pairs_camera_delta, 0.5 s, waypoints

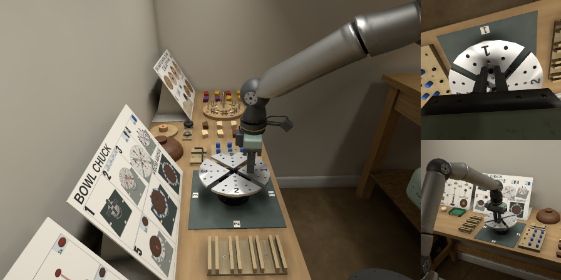R 116 78 765, 2 86 50, -13 50 -86, 14. Base. Camera 556, -2 -87 -50

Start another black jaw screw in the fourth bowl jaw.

position x=+7 y=-41 z=+21 rotation rx=-1.2 ry=-32.5 rz=-18.7 | base forward=+0 left=+0 turn_left=+0.0
